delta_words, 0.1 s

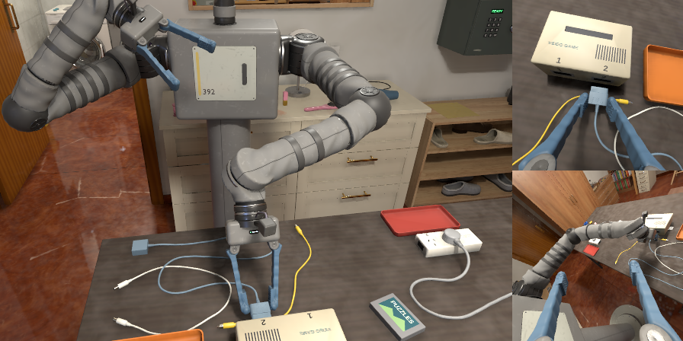R -140 242 859, 81 51 -28, -51 40 -76, 124. L 8 599 500, 9 85 -52, -99 0 -17, 36. Camera 634, 0 52 86, 100 -1 0

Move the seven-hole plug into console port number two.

R right 0 L left 2 near 10 tipaway 0 close 10
